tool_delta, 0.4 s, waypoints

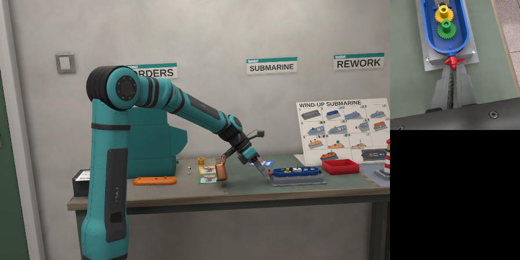R 249 469 1361, 59 80 -12, 2 -17 -99, 7. Base. Camera 1310, -1 20 98, 100 5 0

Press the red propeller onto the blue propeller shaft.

R498500499499501500493 B500499498
